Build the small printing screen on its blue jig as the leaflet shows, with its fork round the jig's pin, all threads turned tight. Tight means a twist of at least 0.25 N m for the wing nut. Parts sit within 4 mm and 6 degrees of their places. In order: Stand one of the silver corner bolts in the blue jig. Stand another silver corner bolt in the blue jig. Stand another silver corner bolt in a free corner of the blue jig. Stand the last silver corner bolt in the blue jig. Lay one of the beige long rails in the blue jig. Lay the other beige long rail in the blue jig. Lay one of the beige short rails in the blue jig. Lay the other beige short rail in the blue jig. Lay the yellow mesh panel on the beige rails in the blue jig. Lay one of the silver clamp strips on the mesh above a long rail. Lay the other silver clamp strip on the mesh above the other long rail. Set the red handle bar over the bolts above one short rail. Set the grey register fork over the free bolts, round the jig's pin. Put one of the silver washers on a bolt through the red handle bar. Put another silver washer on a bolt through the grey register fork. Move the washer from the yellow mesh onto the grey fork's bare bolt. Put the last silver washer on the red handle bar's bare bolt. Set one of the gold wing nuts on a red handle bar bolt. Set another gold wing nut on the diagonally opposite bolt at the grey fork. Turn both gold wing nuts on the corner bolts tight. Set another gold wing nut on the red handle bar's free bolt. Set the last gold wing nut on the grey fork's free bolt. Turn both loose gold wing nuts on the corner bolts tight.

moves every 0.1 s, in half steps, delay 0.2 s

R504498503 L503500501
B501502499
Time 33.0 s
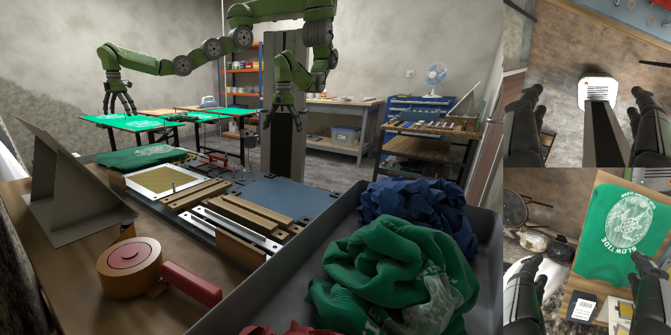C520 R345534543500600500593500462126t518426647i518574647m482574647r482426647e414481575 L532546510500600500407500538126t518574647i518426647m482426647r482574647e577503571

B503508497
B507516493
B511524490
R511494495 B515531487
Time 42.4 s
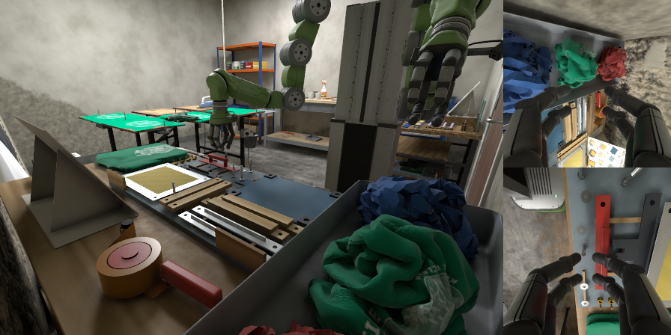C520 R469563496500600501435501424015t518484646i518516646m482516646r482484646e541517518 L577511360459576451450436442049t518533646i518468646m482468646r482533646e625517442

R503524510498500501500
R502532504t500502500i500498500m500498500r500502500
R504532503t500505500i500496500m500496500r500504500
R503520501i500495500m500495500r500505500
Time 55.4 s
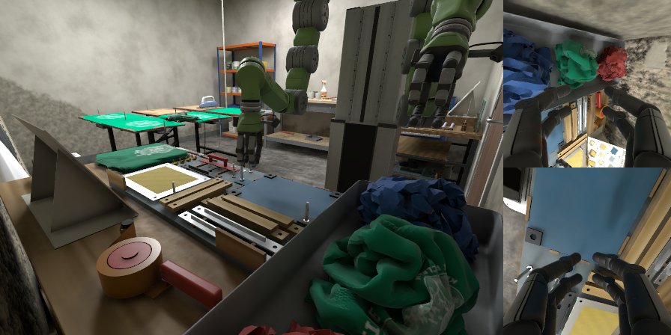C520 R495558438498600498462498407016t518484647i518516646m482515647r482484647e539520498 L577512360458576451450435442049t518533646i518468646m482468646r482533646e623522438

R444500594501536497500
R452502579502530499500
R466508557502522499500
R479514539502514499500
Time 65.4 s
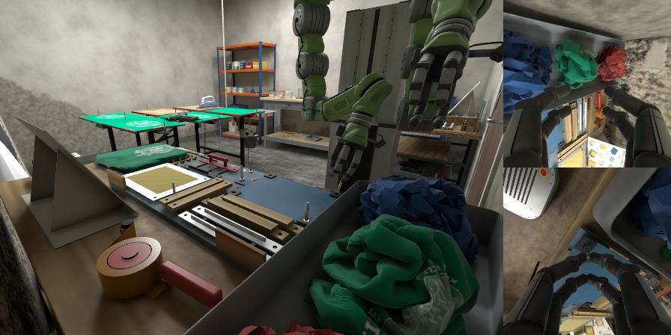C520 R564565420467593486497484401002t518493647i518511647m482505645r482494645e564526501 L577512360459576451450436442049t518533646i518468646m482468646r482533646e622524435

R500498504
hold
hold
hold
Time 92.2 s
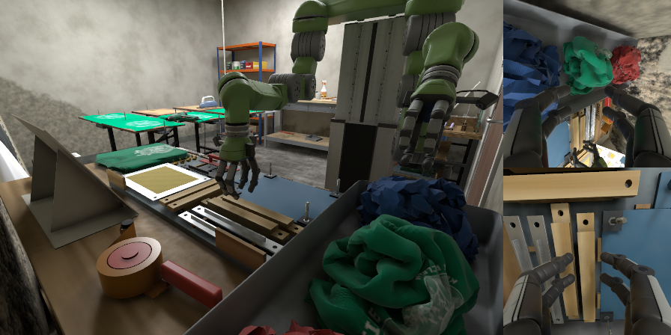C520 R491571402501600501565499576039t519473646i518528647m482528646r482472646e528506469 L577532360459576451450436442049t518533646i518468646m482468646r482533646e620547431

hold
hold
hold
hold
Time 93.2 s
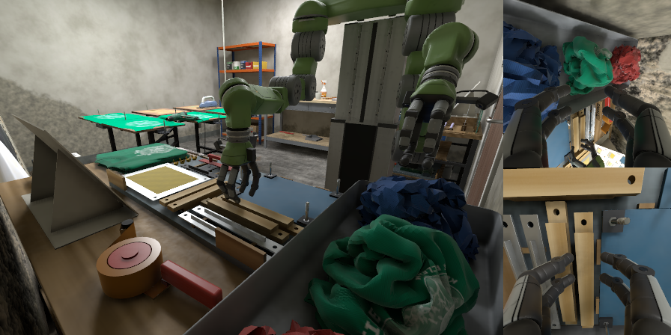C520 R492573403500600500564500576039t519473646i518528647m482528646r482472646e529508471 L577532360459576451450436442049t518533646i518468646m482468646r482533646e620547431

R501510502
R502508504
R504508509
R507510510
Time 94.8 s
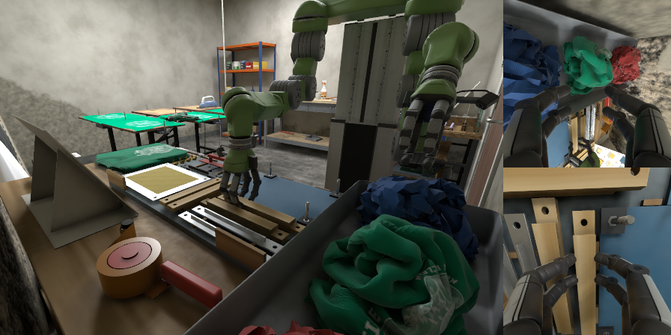C520 R493576404500600500565500576024t518478645i518518644m482518644r482478645e530510472 L577532360459576451450436442049t518533646i518468646m482468646r482533646e620547431

R501436502
R502434504
R505444506
R510470511
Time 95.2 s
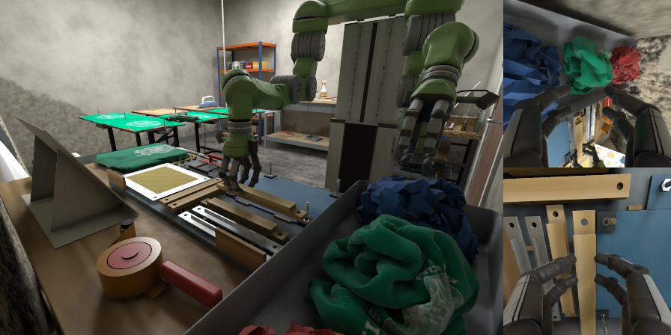C520 R493564404500600500565500576024t518478645i518518644m482518644r482478645e530505472 L577532360458576451450435442049t518533646i518468646m482468646r482533646e620547431

R512494514
R510504515
R505502511
R503502505
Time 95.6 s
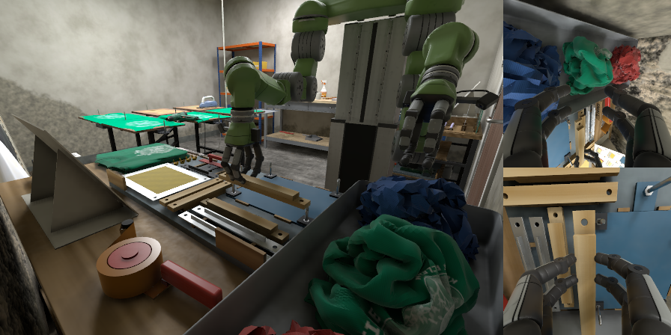C520 R495561406500600500565500576024t518478645i518518644m482518644r482478645e531505474 L577532360459576451450436442049t518533646i518468646m482468646r482533646e620547431

hold
hold
hold
hold
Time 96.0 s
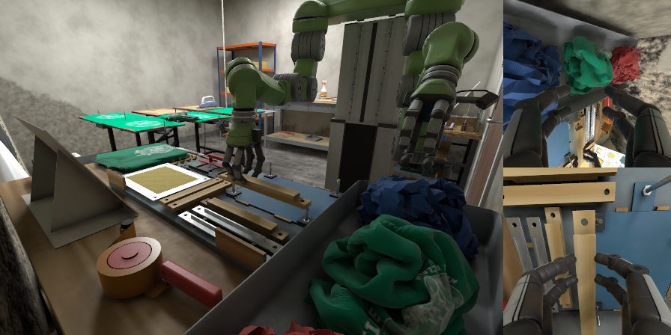C520 R495561406500600501565500576024t518478645i518518644m482518644r482478645e532505474 L577532360459576451450436442049t518533646i518468646m482468646r482533646e620547431

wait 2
R504498507
R508498512
R514500520
R519500524499498498500
R518500523
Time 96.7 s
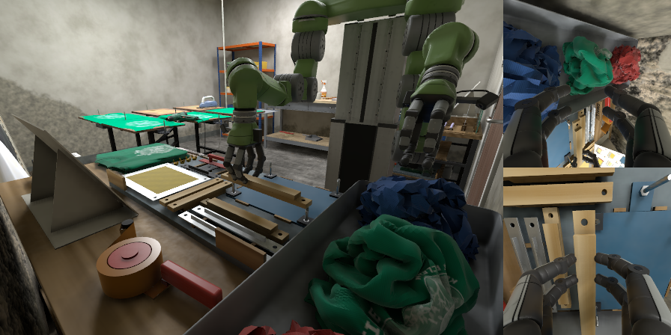C520 R497561408500600500565500576024t518478645i518518644m482518644r482478645e533506476 L577532360459576451450436442049t518533646i518468646m482468646r482533646e620547431

R512500514
R504500509
R502500504
R501500502
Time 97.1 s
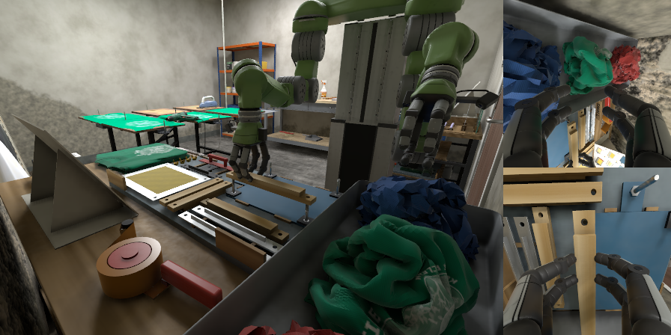C520 R499562412500600500564500576024t518478645i518518644m482518644r482478645e535508480 L577531360459576451450435442049t518533646i518468646m482468646r482533646e620547431

R501502502
R499504503
R499508503
R501508502
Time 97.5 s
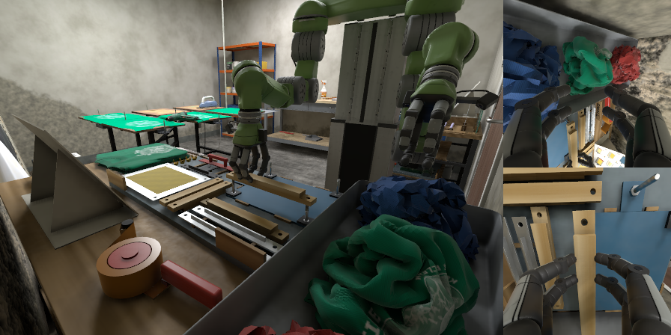C520 R499562411501600500565499576024t518478645i518518644m482518644r482478645e535508479 L577532360459576451450436442049t518533646i518468646m482468646r482533646e620547431

R501506502
hold
hold
hold
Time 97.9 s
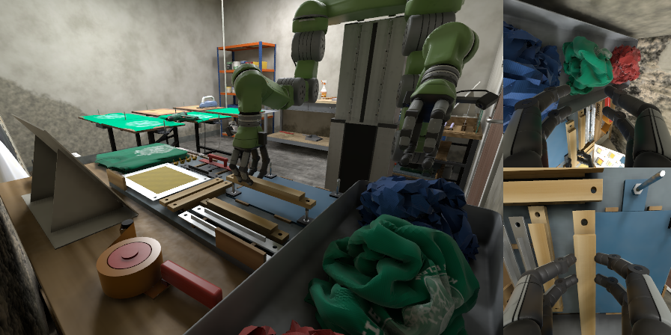C520 R499564411501600500565499576024t518478645i518518644m482518644r482478645e535509479 L577532360459576451450436442049t518533646i518468646m482468646r482533646e620547431

R502512504
R502526504i500473487r500530486
R502536504
R501538502t500516494i500479491m500479491r500523491
R499532503t500505499i500492498m500492498r500508498
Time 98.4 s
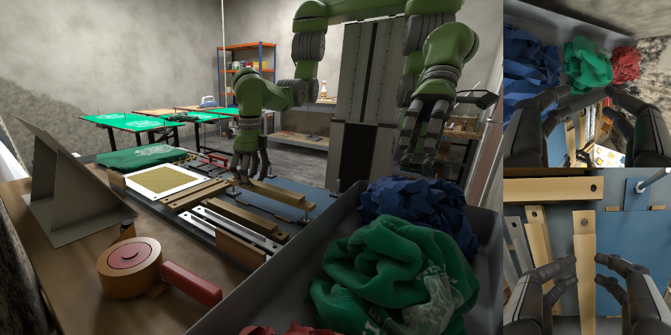C520 R499568411501600500565499576024t518478645i518518644m482518644r482478645e535511480 L577532360459576451450436442049t518533646i518468646m482468646r482533646e620547431

R499520503t500499500i500501500m500501500r500499500e500504500
R500508500498500501500t500499500r500499500e499498498
R500502500
hold
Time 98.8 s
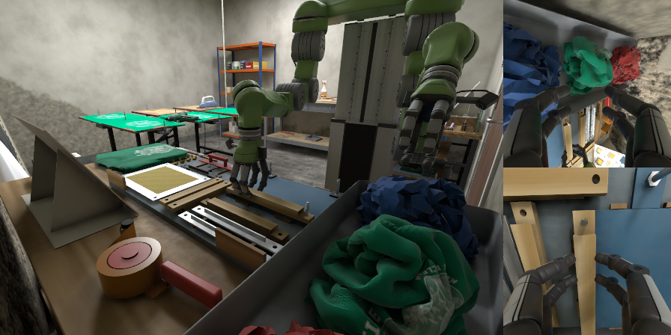C520 R499574411501600500564499576027t518476645i518520645m482520645r482476645e535513480 L577532360459576451450436442049t518533646i518468646m482468646r482533646e620547431

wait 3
Rr500501499
Rt500501499
Rr500502499
hold
Rt500499500i500500499m500501500r500499500
hold
Rt500499500i500501500
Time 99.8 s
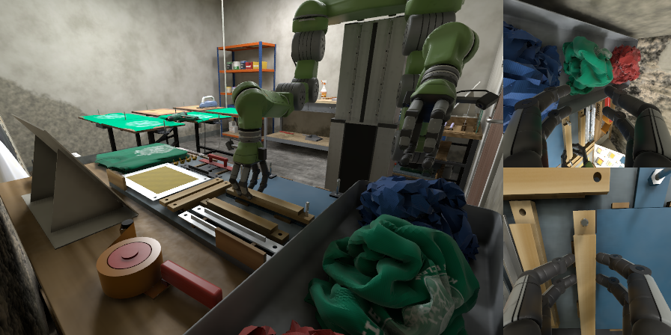C520 R499574411500600500565500576029t518475645i518521644m482521645r482475645e535513480 L577532360459576451450436442049t518533646i518468646m482468646r482533646e620547431

hold
Rt500501500
Rt500501500i500501500m500501500
Rt500499501i500505501m500505501r500498501
R499496503t500498501m500505501
R499484503t500498501i500505501m500504501r500498501
R498470501i500502501m500502501r500499501
R494462496t500499501
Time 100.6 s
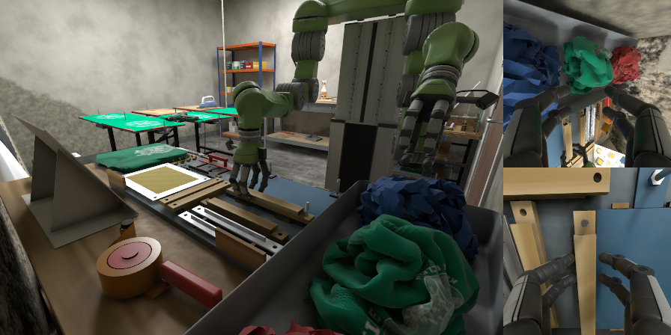C520 R499573411500600500564500576036t518474646i518526645m482526646r482474646e535513480 L577532360459576451450436442049t518533646i518468646m482468646r482533646e620547431

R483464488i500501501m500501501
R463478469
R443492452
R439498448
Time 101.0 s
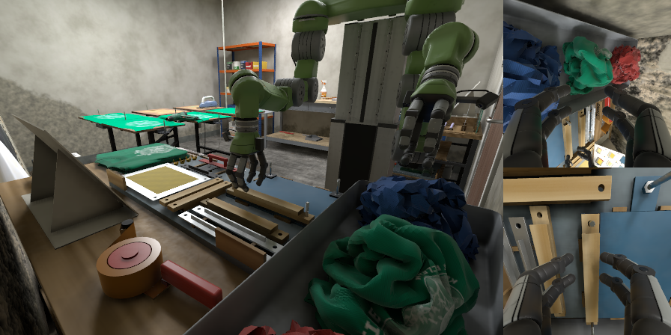C520 R495567408500600500565500576039t518473647i518527646m482527647r482473646e531508475 L577531360458576451450435442049t518533646i518468646m482468646r482533646e620547431

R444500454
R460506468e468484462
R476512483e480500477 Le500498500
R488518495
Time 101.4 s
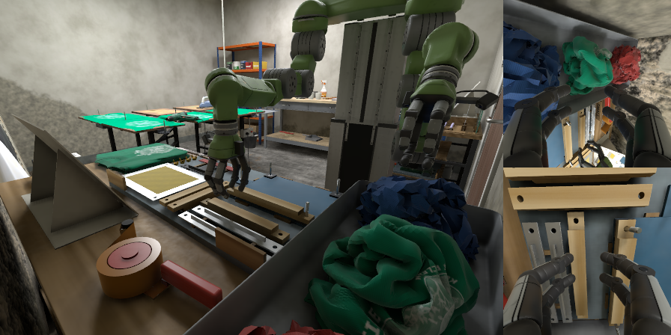C520 R483567397501600501564499576039t518473647i518528646m482527647r482473646e522501464 L577532360459577451450436442049t518533646i518468646m482468646r482533646e620547431

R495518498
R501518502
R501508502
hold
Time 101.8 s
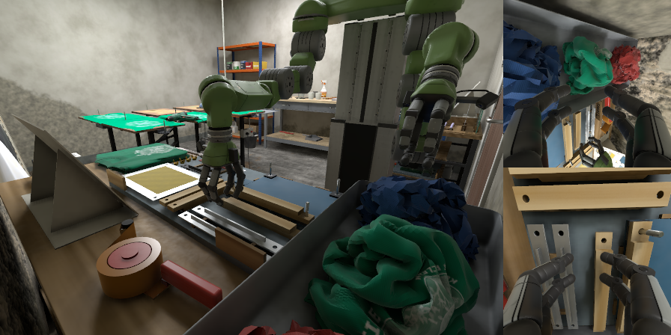C520 R481571396500600500565500576039t518473647i518528646m482527647r482473646e521502462 L577531360458576451450435442049t518533646i518468646m482468646r482533646e620547431

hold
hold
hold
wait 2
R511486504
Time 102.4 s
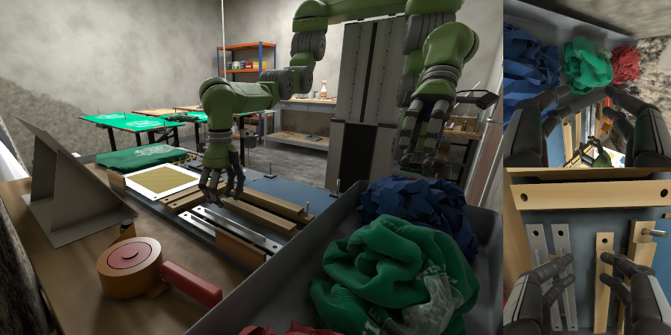C520 R481572396500600500565500576039t518473647i518528646m482527647r482473646e521503463 L577532360459576451450435442049t518533646i518468646m482468646r482533646e620547431

R525472506500502500500
R538476506
R547488506501502502500
R541498507
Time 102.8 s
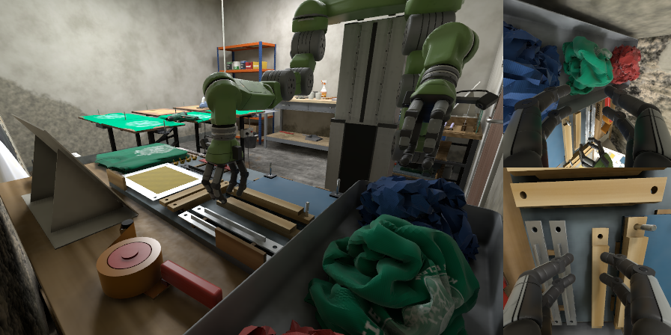C520 R486568397500600500565500576039t518473647i518528646m482527647r482473646e524504464 L577532360459576451450436442049t518533646i518468646m482468646r482533646e620547431

R529506504500502500500
R514514502
R505520502
R502516504
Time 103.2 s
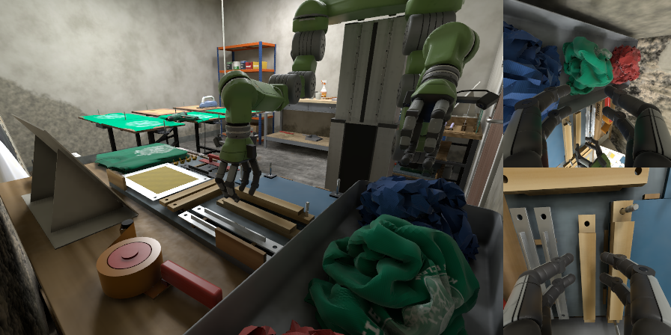C520 R492569397499600500566501575039t518473647i518528646m482527647r482473646e528507466 L577532360458576451450435442049t518533646i518468646m482468646r482533646e620547431

R500508504
hold
hold
R501498502
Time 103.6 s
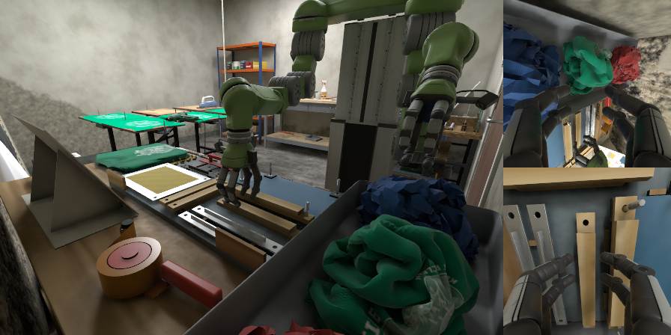C520 R492572397499600500566500575039t518473647i518528646m482527647r482473646e528508466 L577532360459576451450436442049t518533646i518468646m482468646r482533646e620547431

hold
hold
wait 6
R501506502
R501514502
